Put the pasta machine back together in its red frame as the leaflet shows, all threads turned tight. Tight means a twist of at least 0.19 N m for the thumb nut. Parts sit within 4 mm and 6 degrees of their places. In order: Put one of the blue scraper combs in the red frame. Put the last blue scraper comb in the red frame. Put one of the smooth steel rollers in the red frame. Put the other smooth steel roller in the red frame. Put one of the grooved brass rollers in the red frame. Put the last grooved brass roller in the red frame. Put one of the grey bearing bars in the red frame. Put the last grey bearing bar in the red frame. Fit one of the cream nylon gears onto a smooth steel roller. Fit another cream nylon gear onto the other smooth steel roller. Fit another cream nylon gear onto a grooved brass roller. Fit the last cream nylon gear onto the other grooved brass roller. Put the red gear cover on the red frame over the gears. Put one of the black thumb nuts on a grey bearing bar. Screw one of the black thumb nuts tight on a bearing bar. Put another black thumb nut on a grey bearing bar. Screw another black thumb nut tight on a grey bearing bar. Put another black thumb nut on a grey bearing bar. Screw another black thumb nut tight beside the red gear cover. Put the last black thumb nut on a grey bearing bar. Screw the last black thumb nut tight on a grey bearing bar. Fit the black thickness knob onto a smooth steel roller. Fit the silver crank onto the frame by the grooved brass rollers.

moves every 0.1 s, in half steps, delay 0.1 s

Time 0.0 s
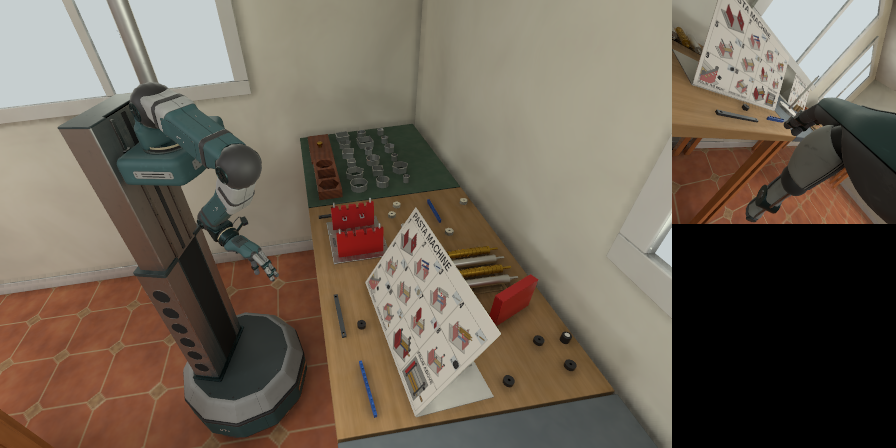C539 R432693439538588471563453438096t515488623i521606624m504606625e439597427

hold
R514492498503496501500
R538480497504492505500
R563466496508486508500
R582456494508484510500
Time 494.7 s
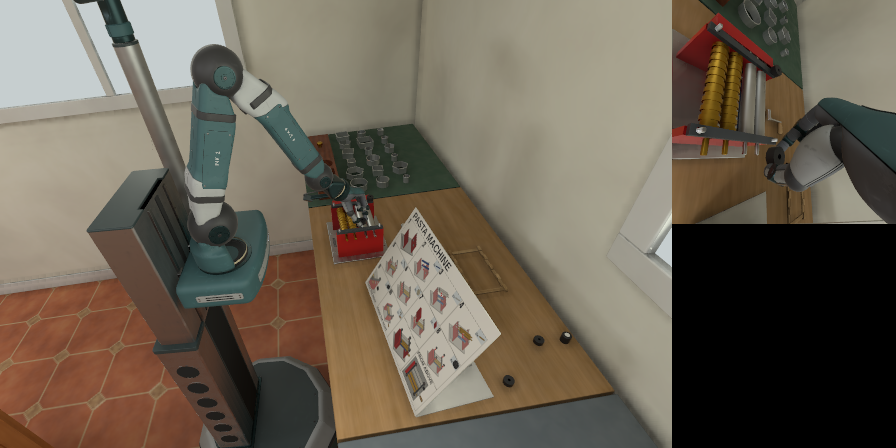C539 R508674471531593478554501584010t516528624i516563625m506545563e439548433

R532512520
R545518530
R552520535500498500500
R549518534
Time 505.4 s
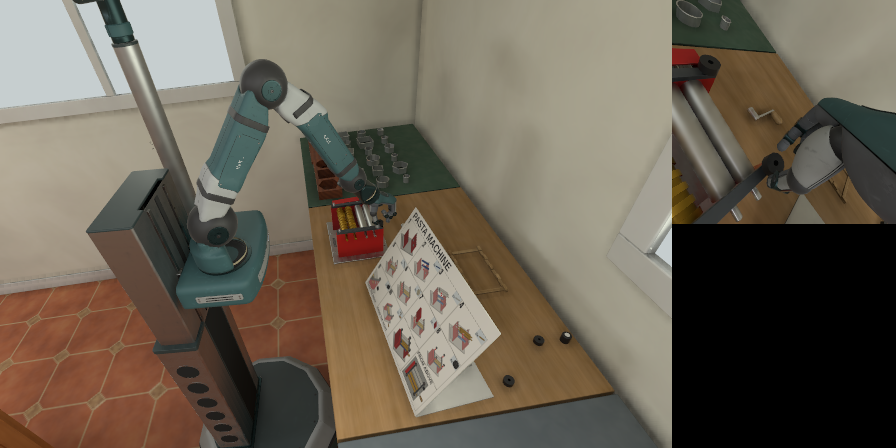C539 R523684484500600500587500549020t510520625i515566625m507544574e457558443

R461500512t508510499
R471500476501502502500t502504499
R492498455501510502500t499500500
R515500448500514500500
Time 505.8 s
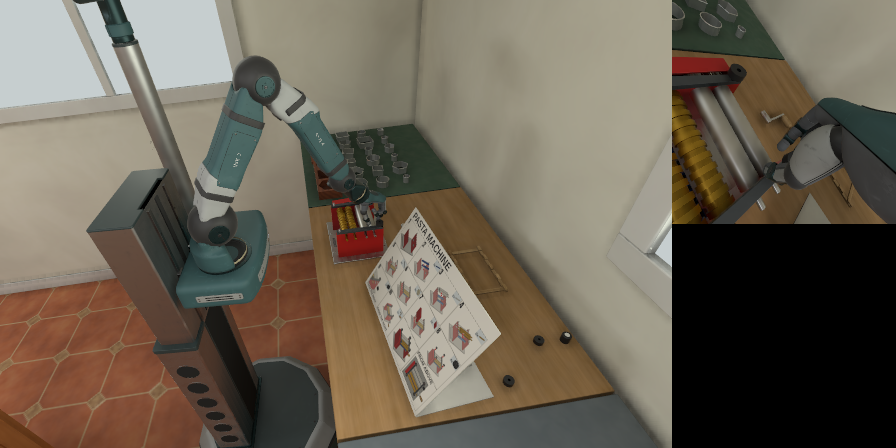C539 R517684483500600500586500550011t517529624i515566625m507544574e455557443

R532502451500514500500
R541502456498512501500i499493499
R539500484i500492499
R528500522500498500500i500497500
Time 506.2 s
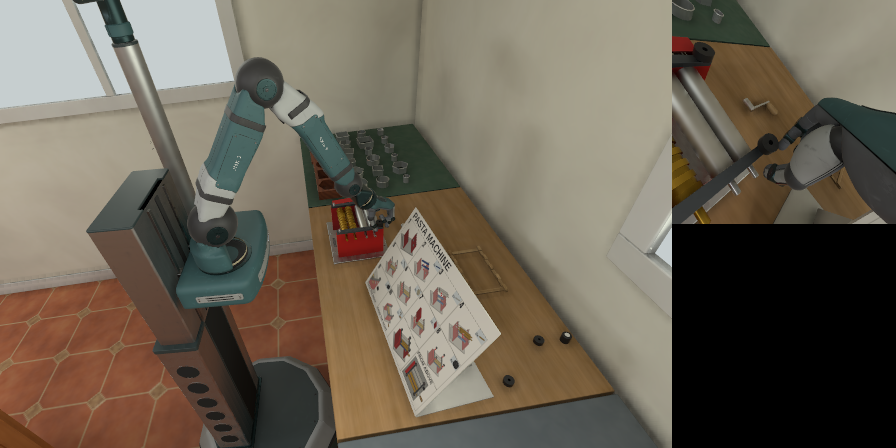C539 R524684475500600500590500543013t515527625i515567625m507543574e457557440

R507502543500492500500i500499500
R486500551500488500500i500501500
R470498548500486500500
R460498537500488500500t510507499
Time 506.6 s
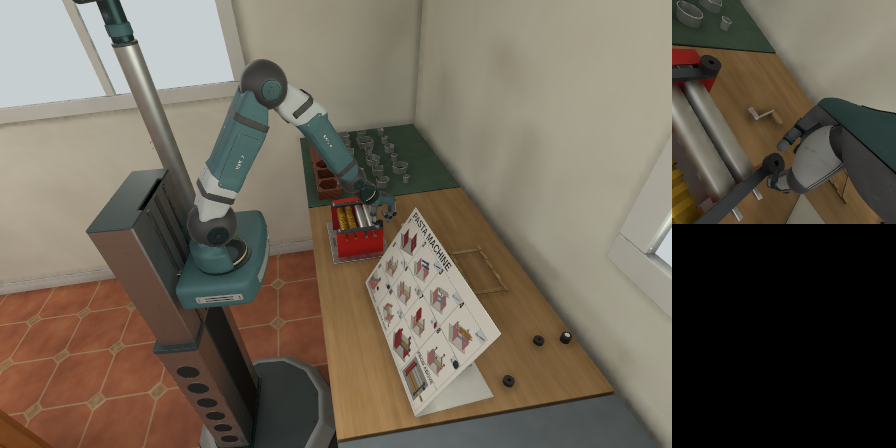C539 R524685483500600500588500548020t507520625i515566625m507544574e458559442

R466500521t509510499
R480500505502498499500t503504499
Rt499500500
hold
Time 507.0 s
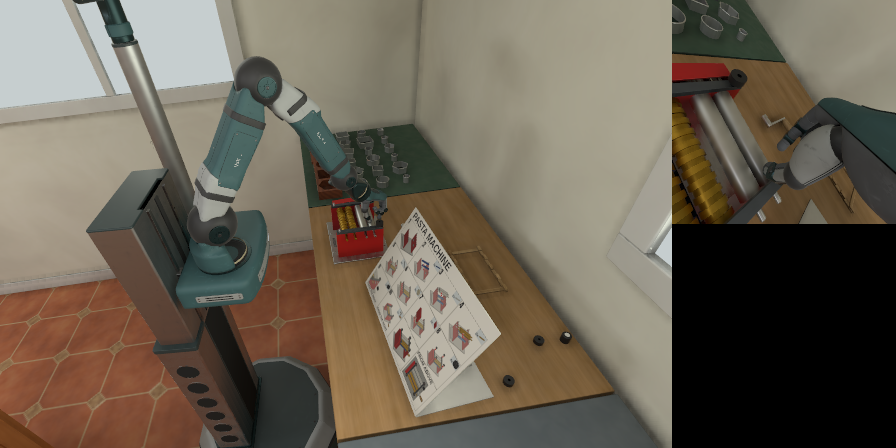C539 R518684486500600500585500552011t518529624i515566625m507544574e455558444

hold
R499500498
hold
R499500498
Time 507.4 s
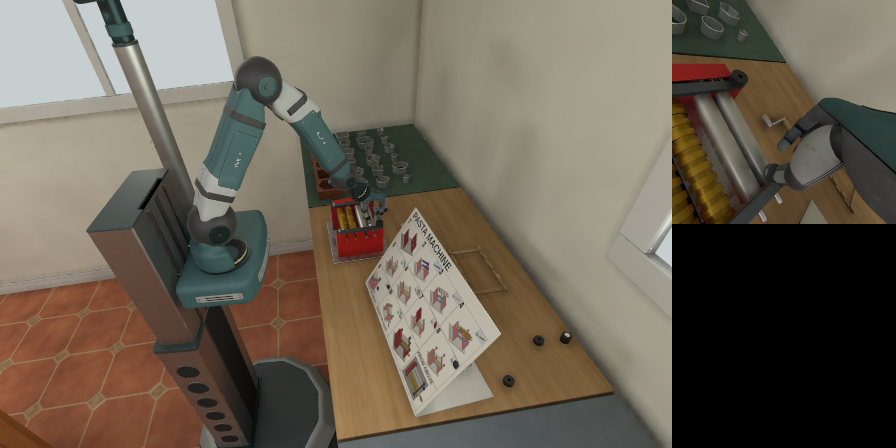C539 R518684486500600500585500552012t516528624i515566625m507544574e455558444

hold
hold
R495500480500502500500
R491500462500506500500
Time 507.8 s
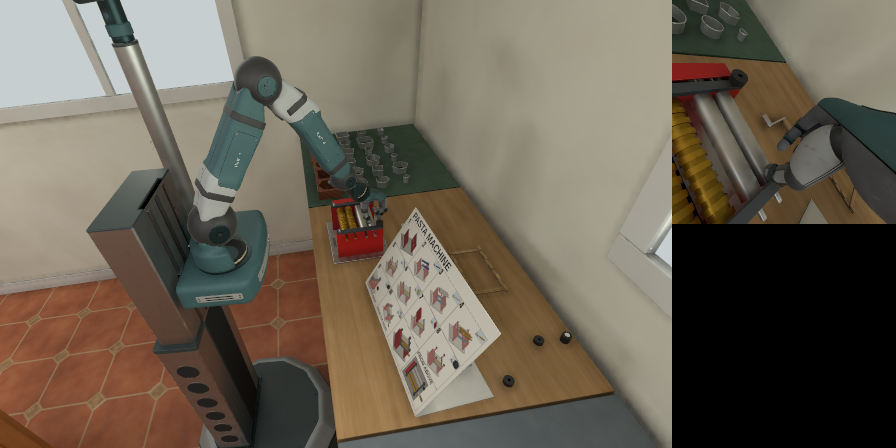C539 R518684486500600500585500552012t516528624i515566625m507544574e455557444

R505498449500512500500
R524498444500514500500
R539502453498514501500
R542502467i499489498
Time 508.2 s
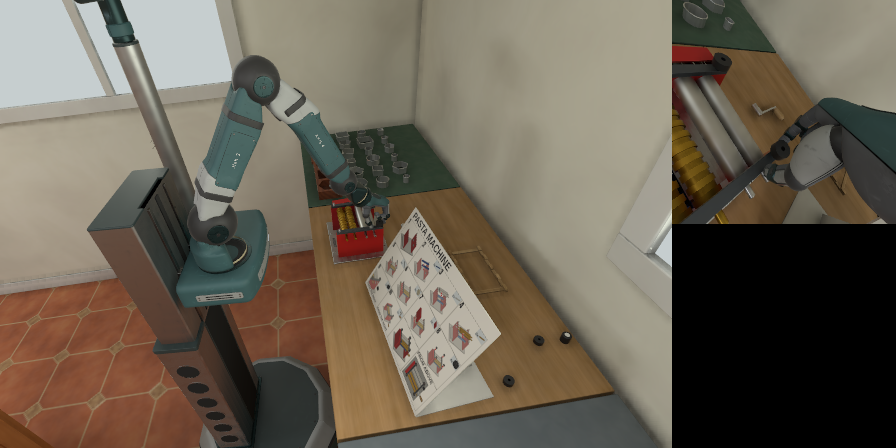C539 R520684477500600500589500545016t516528624i515574626m507544574e455556440

R535498503500502500500
R521500534500496500500i500499500
R498500547500490500500
R477500549500486500500
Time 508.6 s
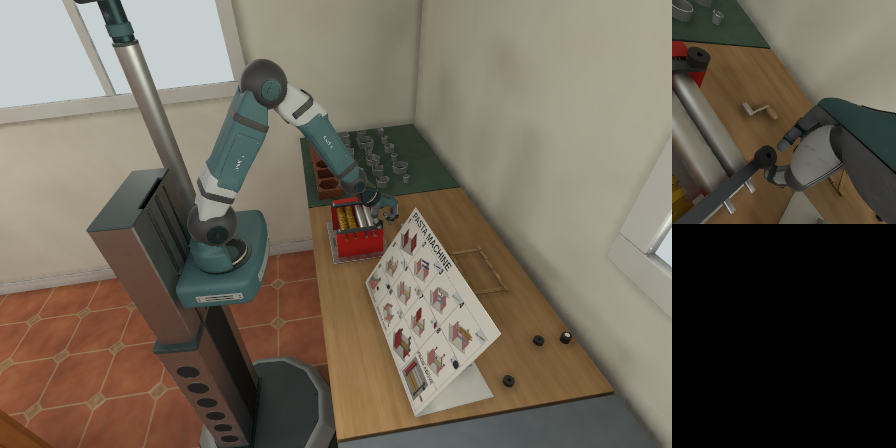C539 R526685479500600500589500545015t511525624i515566625m507544574e458558441

R463500542502488499500
R460500528502492499500t509508500
R466500494500498500500
R481498465500504500500t501501500
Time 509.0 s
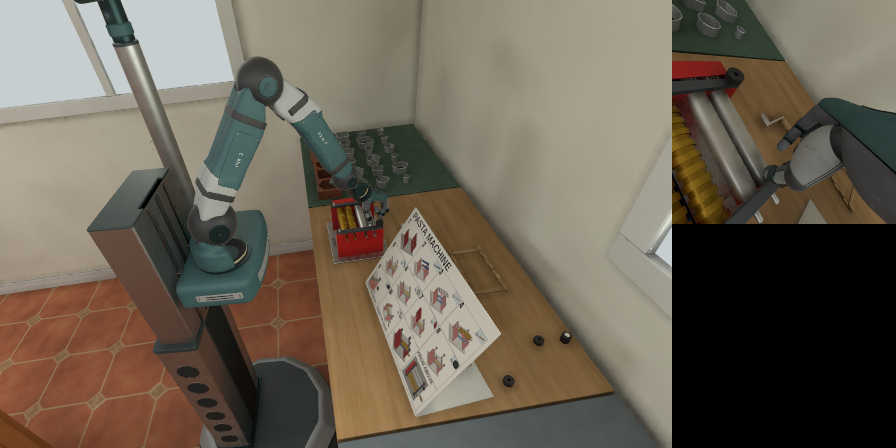C539 R519685486500600500586500552013t516527624i515566625m507544574e456558444

R503500450500512500500t499500500
R524500449500514500500t498499500
R538502453498514501500
R541502465i499490499
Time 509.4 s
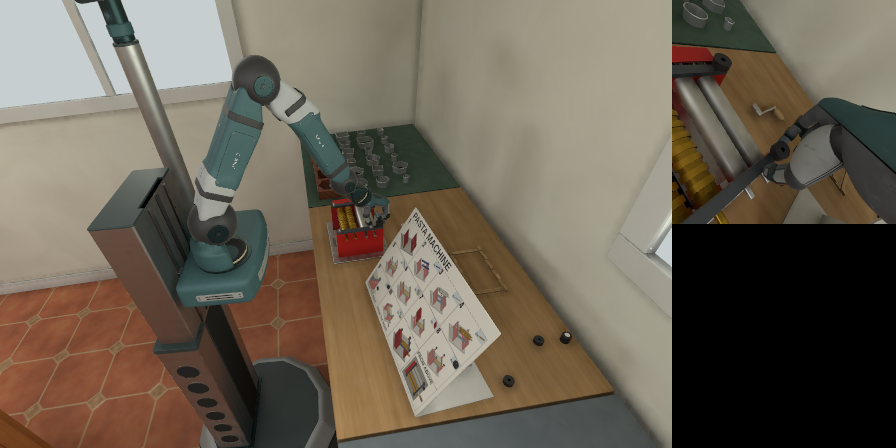C539 R520684478501600500589500545016t516528624i515573626m507544574e455556440

R534500502500502500500i500494499
R521500534500496500500i500499500
R498500547500490500500
R478498551500486500500
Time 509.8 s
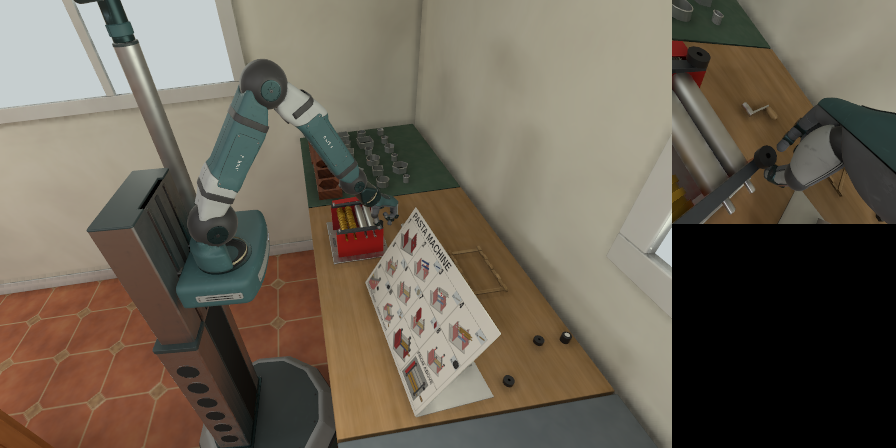C539 R525685480500600500589500546016t509523625i515566625m507544574e458558442

R463498542502488499500t507504500
R457500527502492499500t509509499
R466500494500498500500
R481500465500504500500t501502500
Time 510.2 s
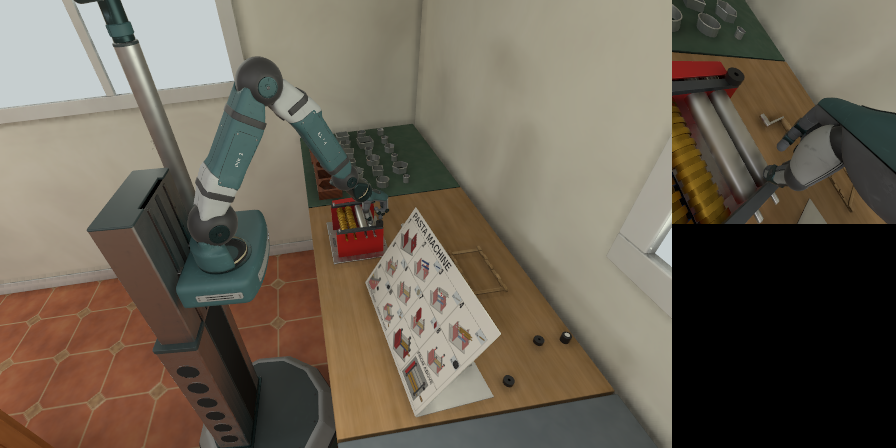C539 R518684485500600500586500551012t516528624i515566626m507544574e455557443

R503500450500512500500t499499500
R524500449500514500500
R539502453498514501500i499496499
R543502464499510503500i499490498
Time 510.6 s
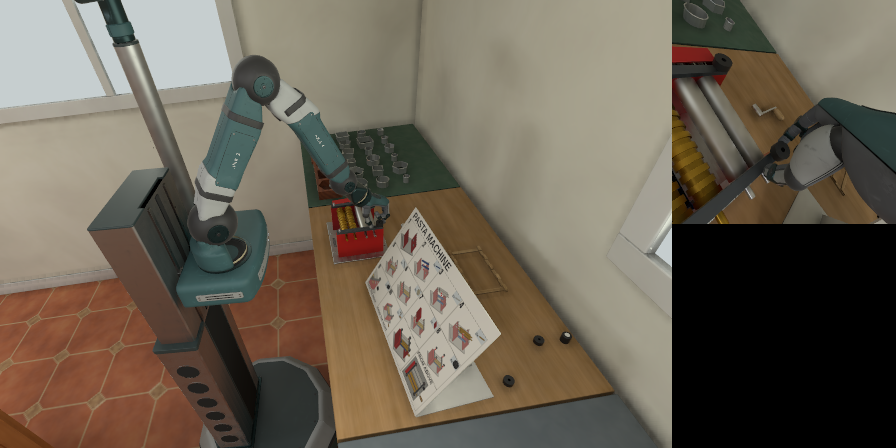C539 R520684478501600500589499545016t516527624i516573627m507544574e455556440

R534500502500502500500
R519500535500496500500i499499499
R496500548500490500500i500501500
R478498551500486500500
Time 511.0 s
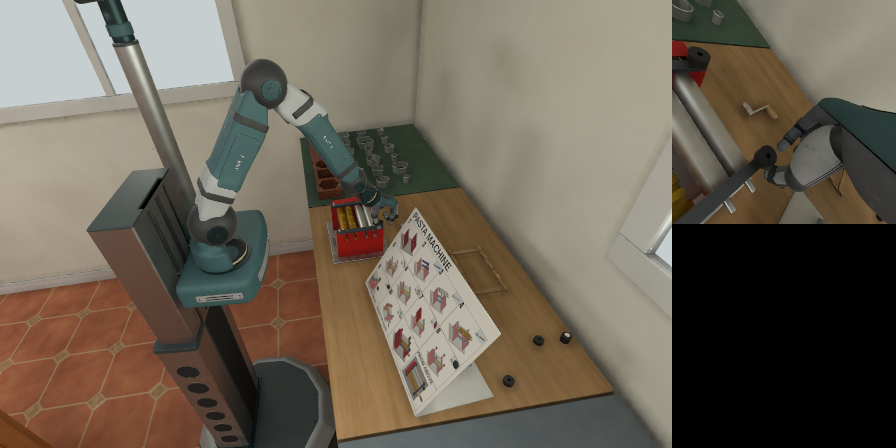C539 R526685479500600500589500545015t511524624i515565625m507544574e458558441

R463498542500488500500t507505500
R460500528502492499500t509509500
R466500494502498499500t504506500
R481500465500504500500t500501500
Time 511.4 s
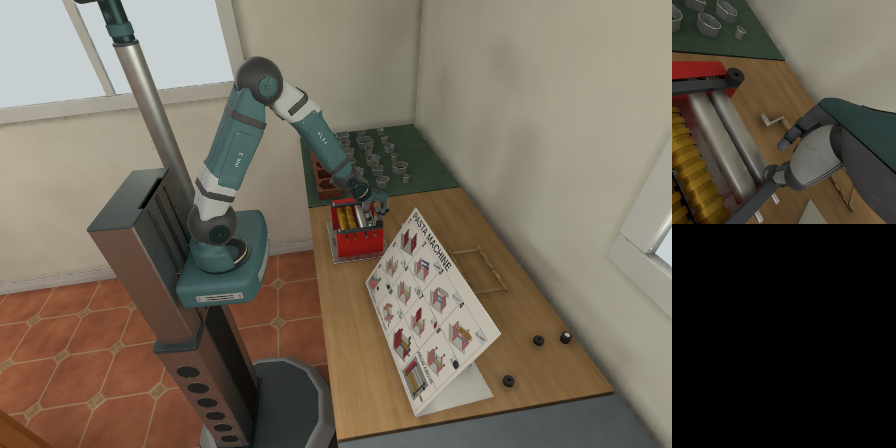C539 R518685486500600500586500551012t516528624i516566625m507544574e456558443

R503500450500510500500
R524500449500514500500
R539502453500514500500
R547502460501510502500i497492499
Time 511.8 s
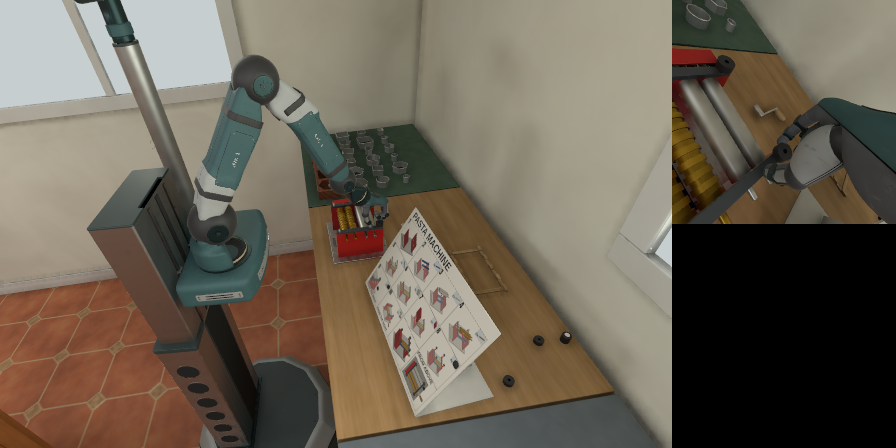C539 R520684479501600500589499546016t515528624i517574626m507544574e455556441

R537500494i499492499
R520500533500496500500i500498500
R497500550498488501500
R478498551500486500500i500501500
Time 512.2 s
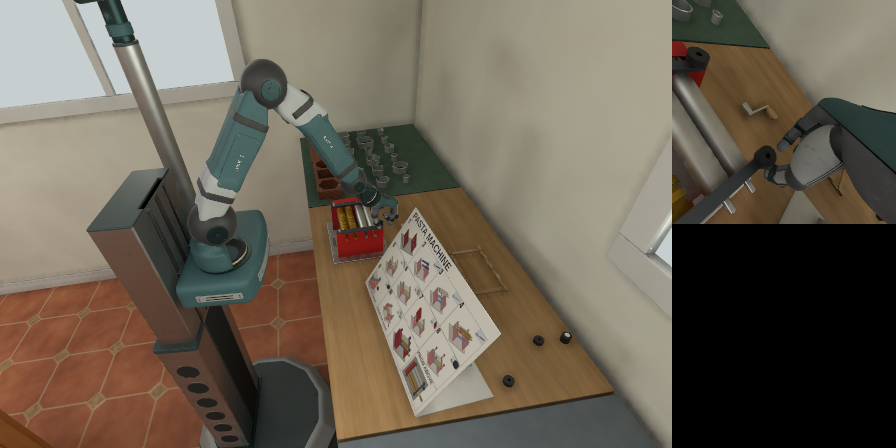C539 R526685479500600500589500545014t511525625i515565625m507544574e458558441

R463498542502488499500t508504500
R457500527502492499500t512508500
R465500497500498500500t508507499
R481500465500504500500t501502500
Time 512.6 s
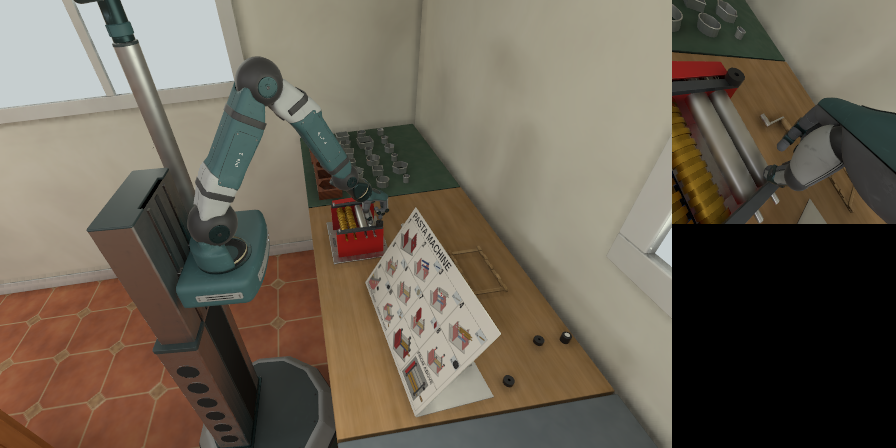C539 R518685486500600500586500552012t516527625i515566625m507544574e456558443

R504500447500512500500t499499500
R523500447500514500500t498499500
R541500452500514500500i498499500
R556500454500512500500
